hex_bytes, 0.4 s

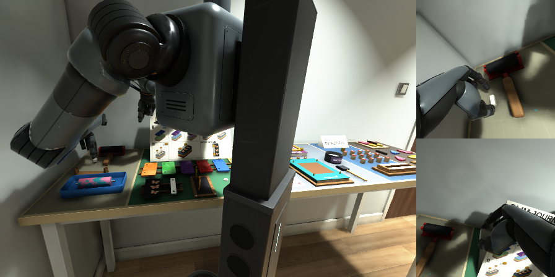R -313 187 903, -28 96 -5, 4 6 100, 10, tips 17 28 123, 25 65 124, 6 45 63, -14 43 56. L -515 340 812, 10 99 2, 51 -4 -86, 22, tips 17 -20 123, 26 -73 125, 6 -43 74, -13 -40 67. Base. Camera 389, 1 29 96, 100 -4 0

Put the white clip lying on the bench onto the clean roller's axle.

800800800800800800FFF8008008008008008008008008008008008007E580D91280E7E87B5C56800800800800800800800800800800800800800800800
